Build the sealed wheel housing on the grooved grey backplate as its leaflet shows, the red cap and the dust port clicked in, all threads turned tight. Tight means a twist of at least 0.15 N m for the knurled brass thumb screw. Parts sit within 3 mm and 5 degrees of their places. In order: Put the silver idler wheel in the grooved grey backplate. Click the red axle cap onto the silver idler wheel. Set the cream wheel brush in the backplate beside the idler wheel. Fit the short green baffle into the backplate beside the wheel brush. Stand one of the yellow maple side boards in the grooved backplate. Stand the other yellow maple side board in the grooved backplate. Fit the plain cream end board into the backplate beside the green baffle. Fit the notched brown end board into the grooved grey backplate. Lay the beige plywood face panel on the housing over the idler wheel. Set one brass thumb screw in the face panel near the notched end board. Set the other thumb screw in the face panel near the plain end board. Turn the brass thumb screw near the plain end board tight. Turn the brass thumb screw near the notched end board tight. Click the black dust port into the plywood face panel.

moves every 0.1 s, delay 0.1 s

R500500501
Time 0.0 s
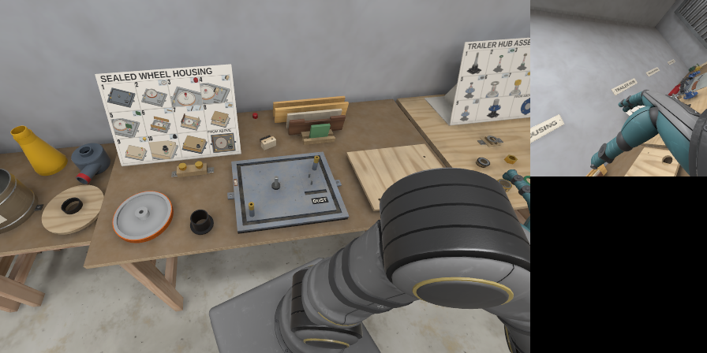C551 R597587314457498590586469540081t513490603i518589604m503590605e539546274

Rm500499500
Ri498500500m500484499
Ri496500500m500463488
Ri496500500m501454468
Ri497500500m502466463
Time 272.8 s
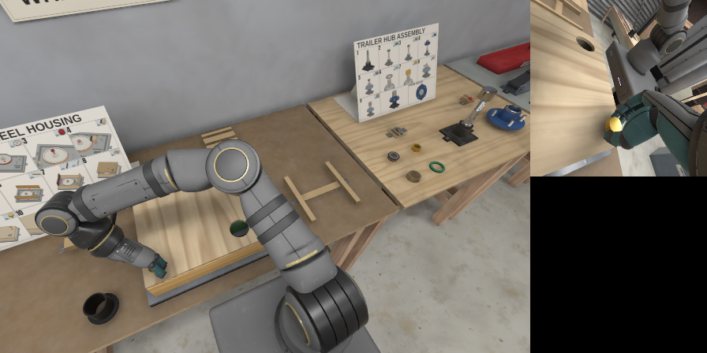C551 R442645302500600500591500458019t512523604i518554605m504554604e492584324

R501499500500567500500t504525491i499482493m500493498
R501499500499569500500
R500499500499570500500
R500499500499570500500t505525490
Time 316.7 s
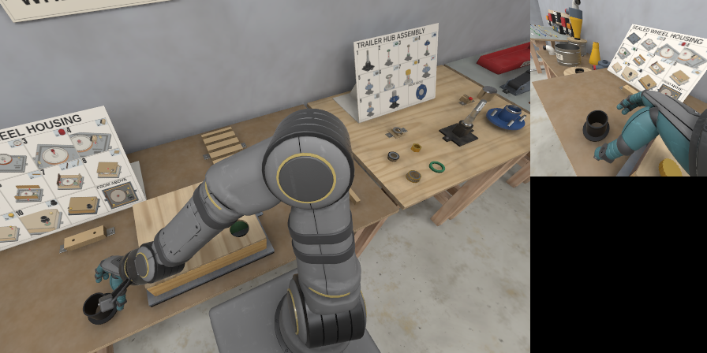C551 R422644289463584461429501570071t513498604i518582605m503582605e515550298

R493507494496527505500
R494507494497527506500
R494507494497527506500
R494508494498526506500
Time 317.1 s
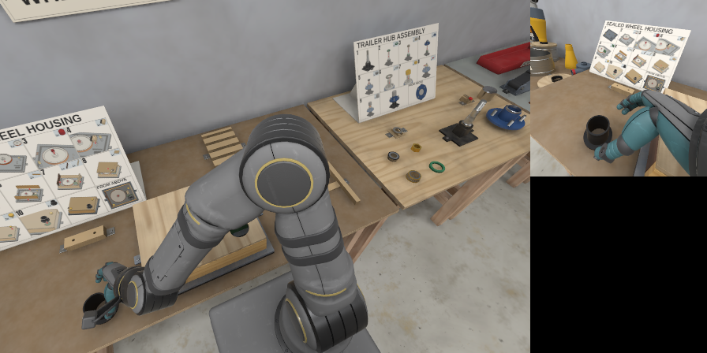C551 R419646287448580470451501587071t513498604i518582605m503582605e508552298

R494508495498526506500
R494508495499526506500
R494509496499526506500
R495509496500526507500
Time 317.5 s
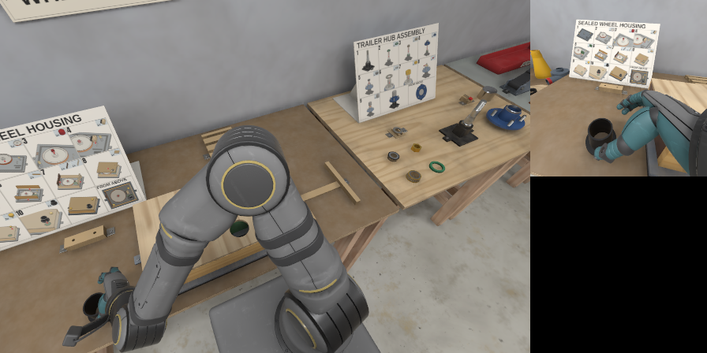C551 R417648285436575485477501597071t513498604i518582605m503582605e498558300

R495510496500526507500e461529496
R495511497500526507500
R496510497500522506500
hold
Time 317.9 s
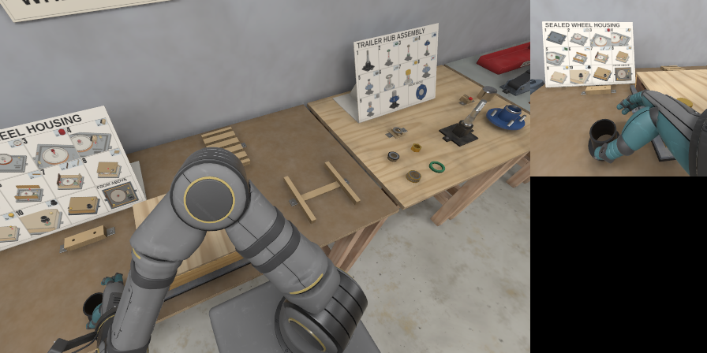C551 R415651285429570503505500600071t513498604i518582605m503582605e486566299

R500503500501507502500
hold
R500499501500501500500
R500499501
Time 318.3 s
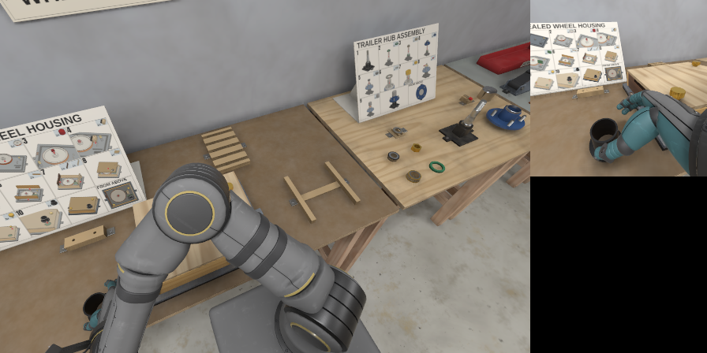C551 R414653284428568513517500598071t513498604i518582605m503582605e481570297

hold
hold
R496511502t500505500i500497500m500497500
R491521502i500495500m500495500
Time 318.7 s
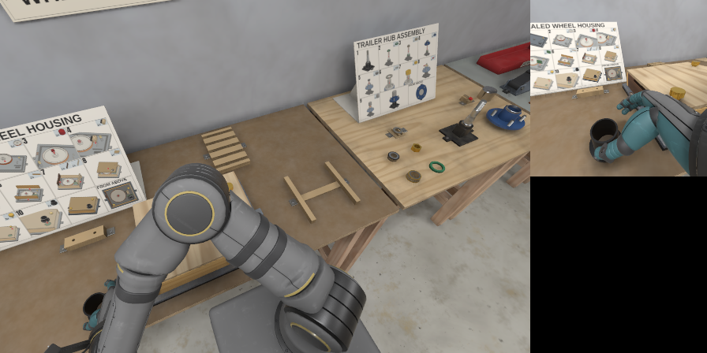C551 R414653285428568513518500598071t513498604i518581605m503581605e481570297

R488529503t500505501i500498500m500499500
R488529503t500513501i500492501m500496500
R492521502t499500500i500498500m500498500
hold
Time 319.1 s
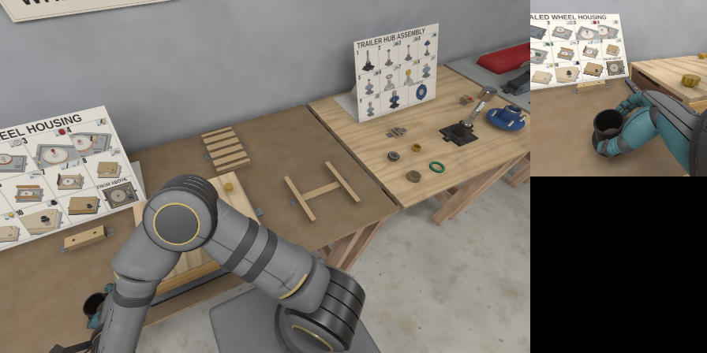C551 R410661285428568513518500598056t513508605i518575606m503577605e477576297

hold
Rt500498500
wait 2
Rt500506500i500494500m500494500
Rt500511500i500489500m500489500
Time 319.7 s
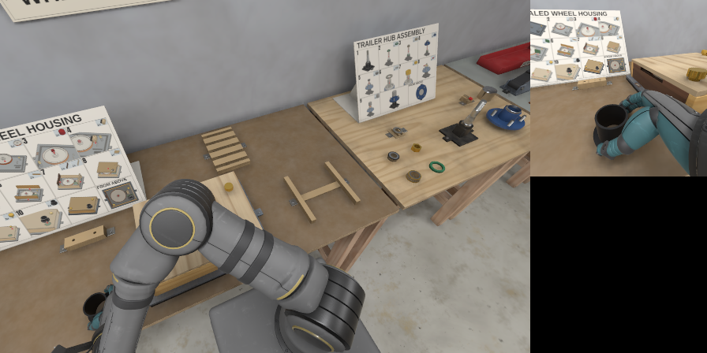C551 R410663285428568513518500598061t512503604i518576605m503576605e475578297

Rt500507500i500496500m500498500
Rt501500500i500499500m500499500
Rt500503500i500497500m500498500
Rt501514498i499489499m500493499
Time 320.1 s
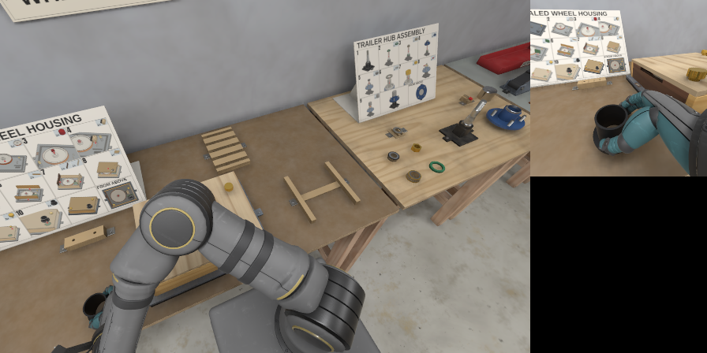C551 R410663285428568513518500598049t513509605i518570605m503571605e475578297

Rt502525496i499483498m500491499
Rt502527494i499482497m500491498
R501492501500503500500t502528493i500481496m500490498
R501477501500507500500t502528493i500481496
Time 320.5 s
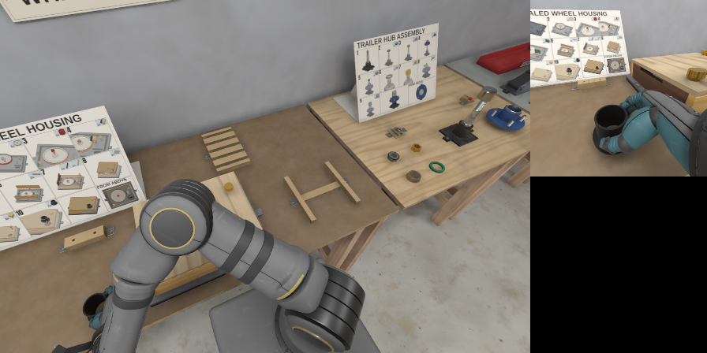C551 R410663285428568513518500598044t513511604i517568605m503567605e475578297

R503462502500513500500m501490498
R507451504500519500500
R513449506500523500500t502525495i499483497m501491498
R519451508500525500500t501522496i499485498m500492499
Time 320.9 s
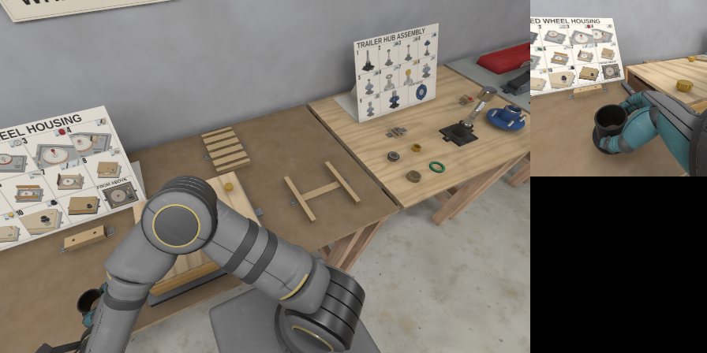C551 R410654286430568520528500596044t513511604i518567605m503567605e477574296

R525456511500526500500t501519497i499487498m500493499e512485498
R531462515500526500500t501516497i499489498m500494499
R536468518500526500500t501514498i499490499m500495499
R541474522500526500500t501515498e518482499
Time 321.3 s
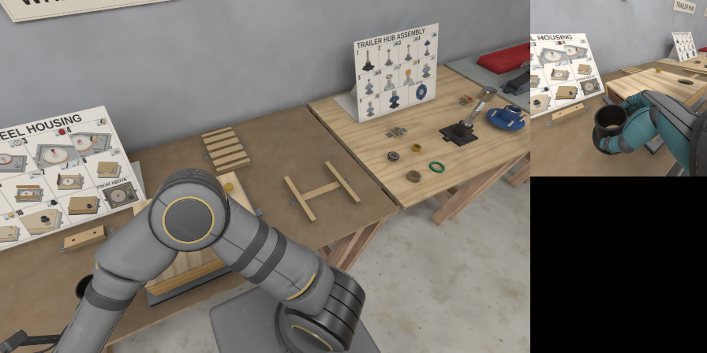C551 R417640289438568538553501585044t513510604i518567605m503567605e482569295

R545480524500526500500t502522496i500485498m500493498e521479497
R550486528501526500500t502528494i500482497m500491498
R555491530500526500500t502529493i500481496
R558495532500527500500i499481496m501490498
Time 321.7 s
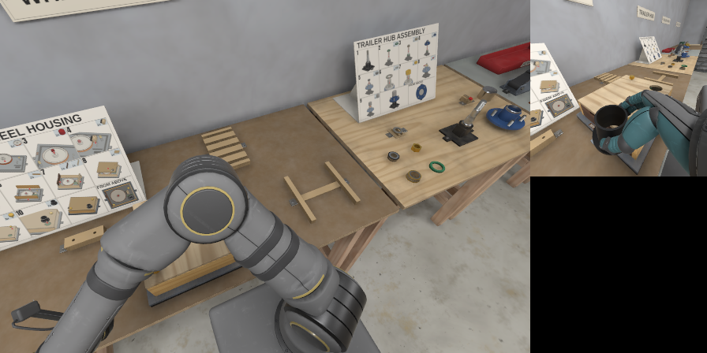C551 R430633297450568553574501568044t513510604i518567605m503567605e488562294

R561498534500527500500t502528494i499482496
R562499534500527499500t502526495i499483497
R562500535500526499500t502524495i499485497m500492498
R562501535500526499500t502520497i499487498m500493499
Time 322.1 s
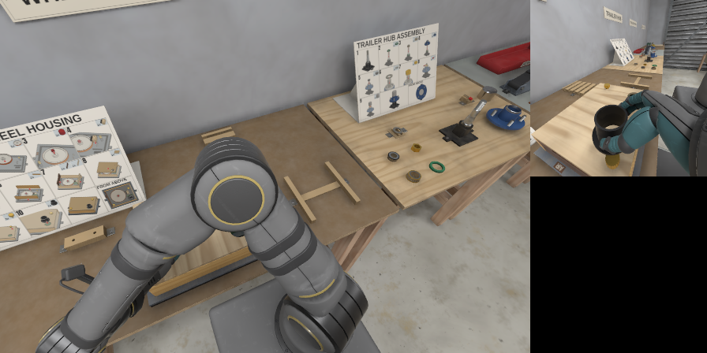C551 R449632307467568565589501545044t512510605i518567605m504566605e497557295

R561502535500527500500t502517497i499489498m500494499
R560504534500527500500t501516498i500490499m500495499
R558506532500527500500t501515498
R555509530500526500500t501520497i500487498m500494499
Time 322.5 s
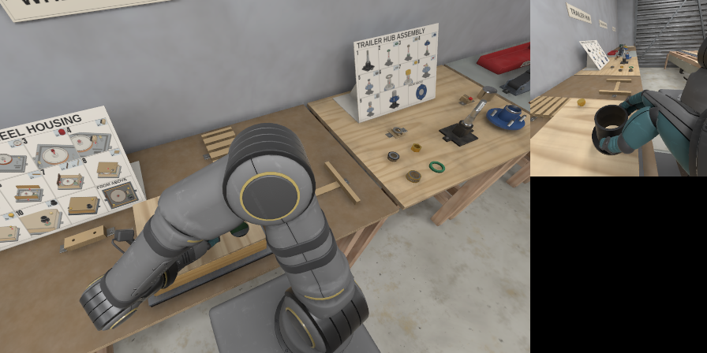C551 R468632317486568572598501518044t513510604i518567605m503567605e506552294

R547513527500525500500t501526495i499484497m501492498
R537518522500522499500t502528494i499482497m501491498e501507521
R525518515500518499500
Rt502526494i499483497
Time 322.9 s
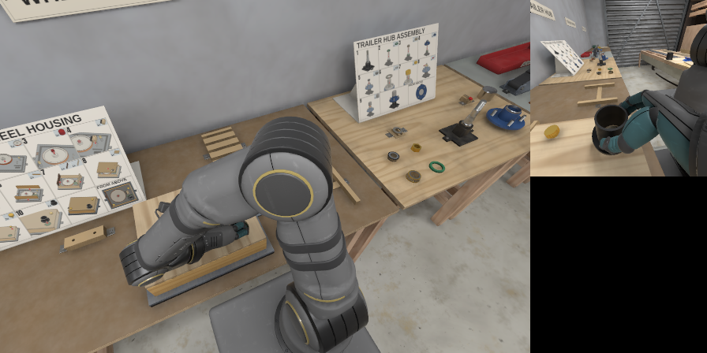C551 R484636326506568573600501492044t513510604i518567605m504567605e510551296

R507507504t502526495
Rt502524495i499484497m500492498
Rt501523496i500485498
Rt501521497i500487498m500493499
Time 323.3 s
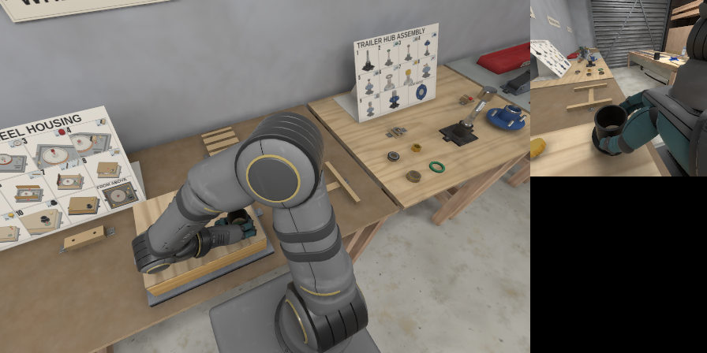C551 R488639328513568572598500482044t513510605i518567605m503566605e509553300

Rt501519497i500488498m500494499
Rt501518497
hold
Rt501521497i499487498
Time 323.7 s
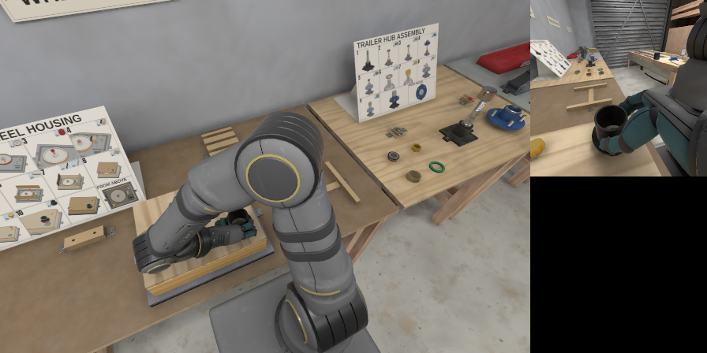C551 R488639328513568572598500482044t513510605i518567605m503567605e509553300

Rt502524495i499485497m501492498
Rt502526495i499484497
hold
R500501501499500501500
R499504501497500502500
R499507501496500502500
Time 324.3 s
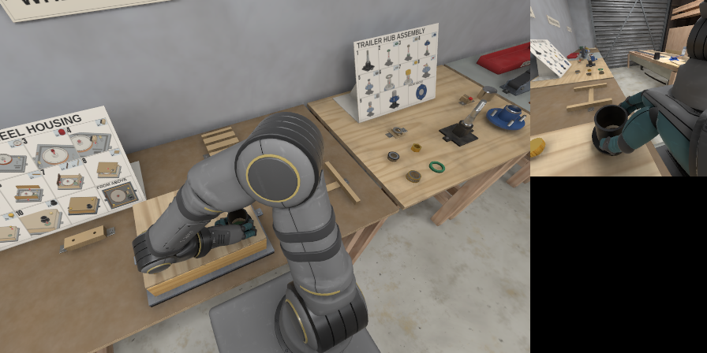C551 R487640328513569572598500482044t512510605i518567605m504566605e509553300

R499509501t502524495i499485497
R500509500
R500509500
R501508500
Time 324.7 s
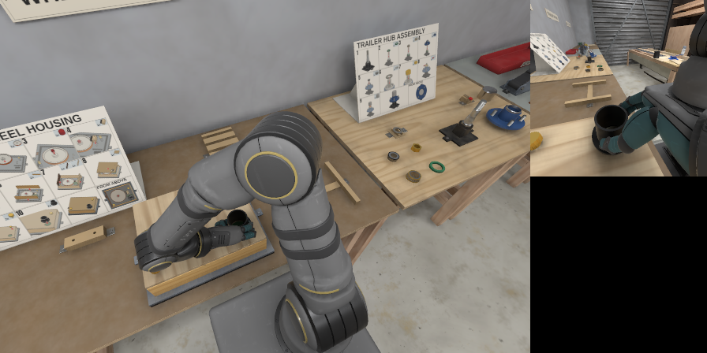C551 R487642328512571569598501482044t513510604i518567605m504566605e509554302

R501507501
R501507501t501522496i500485498m500493499
R500507501
R500508501i499486498
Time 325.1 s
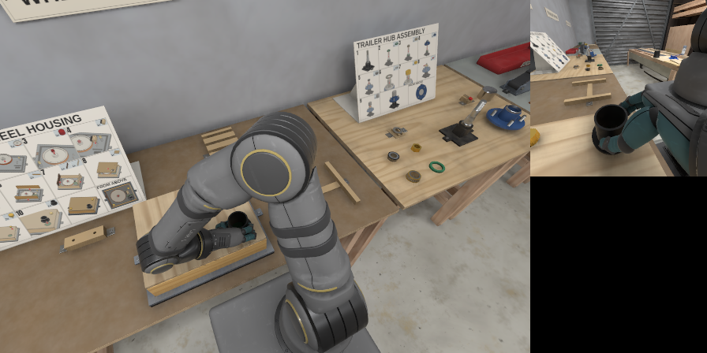C551 R487644328512571570598501482044t513510604i518567605m504567605e507555303

R500510501
R500511501
R500513502
R500513502t499525495i499484497m498492499
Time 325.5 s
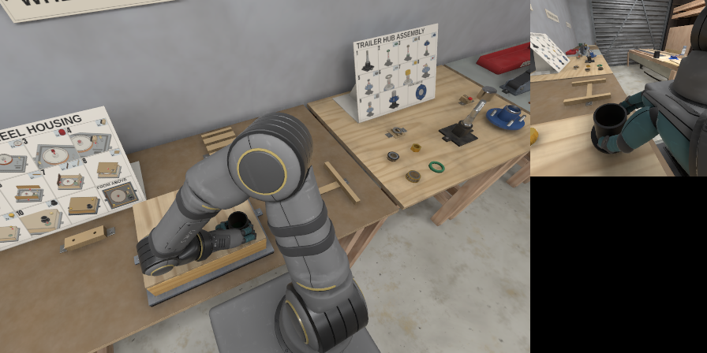C551 R487645328513570570598500482044t516510605i519567605m506566604e506556304

Rt499527494i498482497m498491499
Rt499528493
Ri498482496
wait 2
R500507503t498526495i498483497
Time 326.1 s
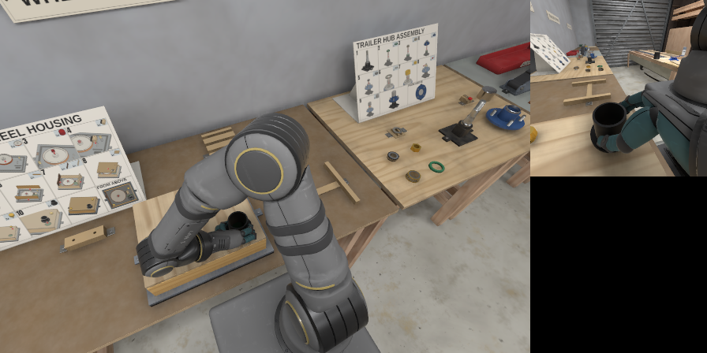C551 R487646328513570570598499482044t517510604i520567605m507566603e505557305

R500503503
R500500503
R500497503t498524496i498484498m497492500
R500496502t498522496i498485498
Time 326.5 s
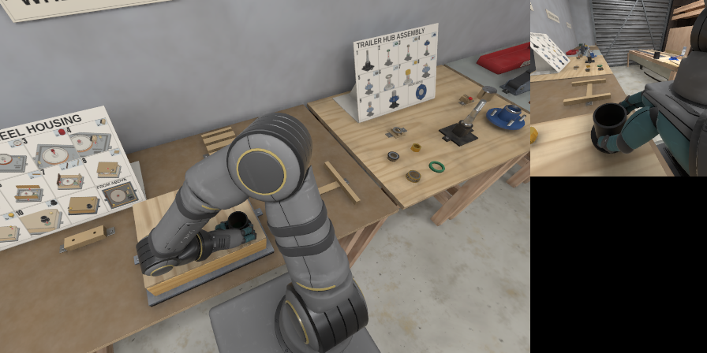C551 R487645328513571570598500482044t516510604i519567605m505566604e506556304

R500496502t499521496i498486498m499493499
Rt500520497
Rt501519497i499487498
Rt502518497m500493499
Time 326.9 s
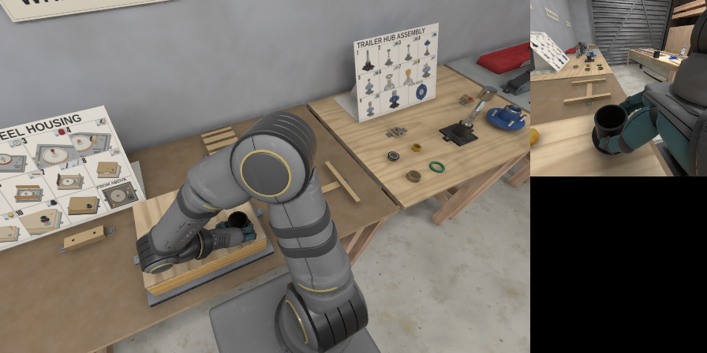C551 R487644328512571569598501482044t513510604i517567605m504567605e507555303

Rt503519497
Rt503521497i500486498m500492499
Rt503523496i500485497
Rt502517498i500488499m500493499
Rt501506500i500496500m500498500
R500500501t500499500i500501500m500501500
Rt500499500i500501500m500501500
Rt500498500i500501500m500502500
Rt500498500i500502500m500502500
Rt500495500i500505500m500506500
Rt500492500i500509500m501509500
Rt500494500i500506500m501507500
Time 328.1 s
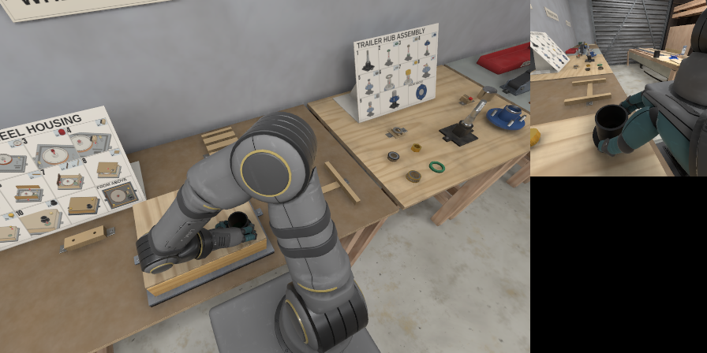C551 R487644328512571569598501482055t513505605i517573606m503573605e507555303

hold
R501498499
R500485495
R499469490
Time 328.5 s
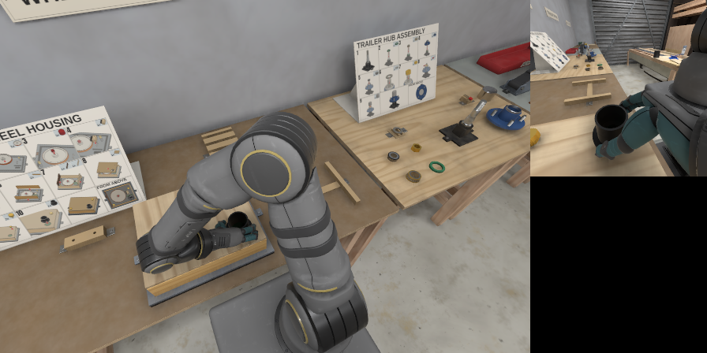C551 R487644328512571569598501482064t513501605i517578606m504578605e507555303

R498450488
R498439488
R499439492
R500447496
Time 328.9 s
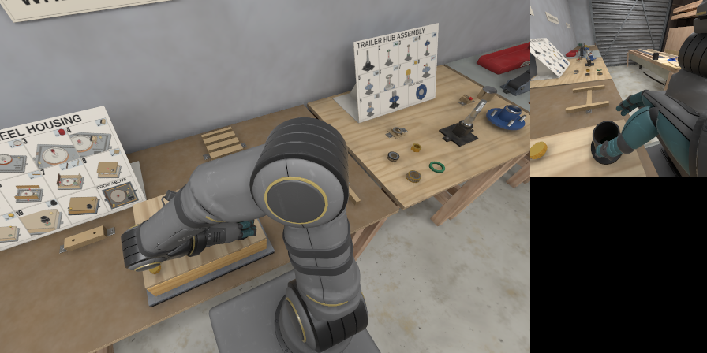C551 R486629324512571569598501482065t513501605i517578606m504578605e513549292

R501464499
hold
hold
hold
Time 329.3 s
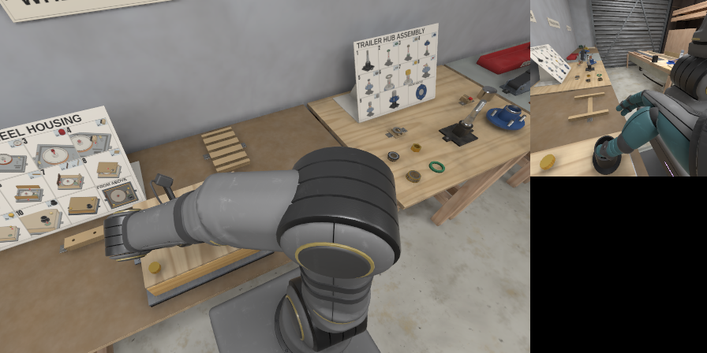C551 R486618324512571569598501482065t513501605i517578606m504578605e519546279

hold
hold
hold
hold
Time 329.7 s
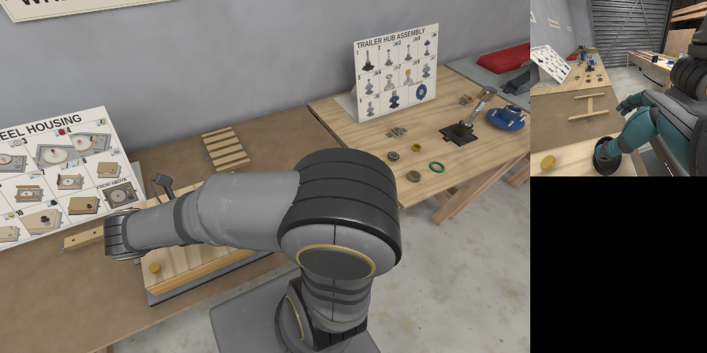C551 R486618324512571569598501482065t513501605i517578606m504578605e519546278

hold
hold
hold
hold
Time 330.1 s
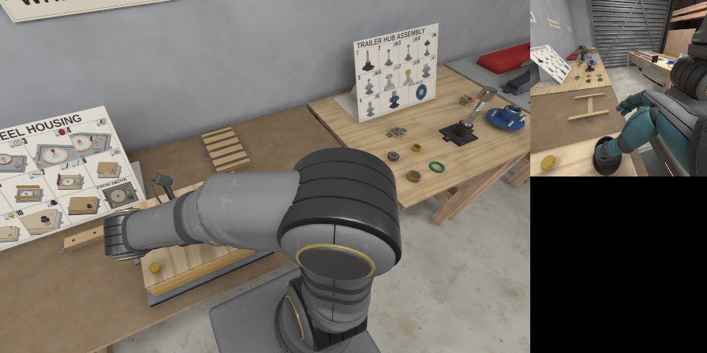C551 R486618324512571569598501482065t513501605i517578606m504578605e519546278

done
